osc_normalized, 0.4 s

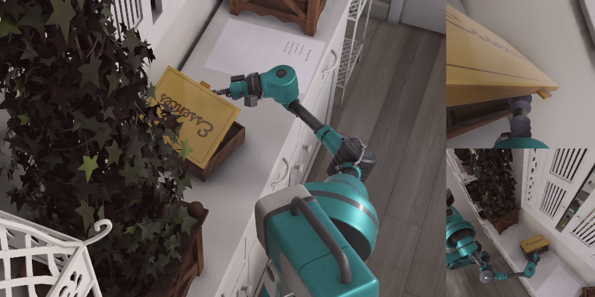R 416 -579 139, 93 31 -19, 25 -18 95, 40. Camera 29 571 1539, 18 -57 -80, -96 -29 -1

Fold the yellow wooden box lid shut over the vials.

[-0.032, -0.205, -0.310, -0.089, 0.351, -0.234, -1.00]
